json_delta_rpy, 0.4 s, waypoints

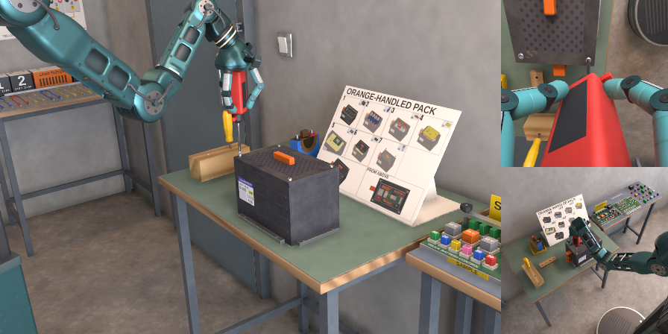R 581 -78 300, 2 2 -100, -68 74 0, 42, tips 0 -26 151, 25 14 150, -28 16 152. Base. Camera -454 -916 630, 74 58 -35, 60 -80 -7

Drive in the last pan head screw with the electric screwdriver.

{"arm": {"position": {"x": -1.3, "y": 0.3, "z": -11.2}, "rotation": {"roll": 0.0, "pitch": 0.4, "yaw": 0.0}, "grip": 0.18, "thumb": {"thumb_x": 0.0, "thumb_y": 27.1, "thumb_z": -13.2}, "index": {"index_x": -36.9, "index_y": -18.9, "index_z": -24.7}, "middle": {"middle_x": 40.0, "middle_y": -21.0, "middle_z": -26.9}}, "base": {"forward": 0.1, "left": 0.0, "turn_left": 0.0}}
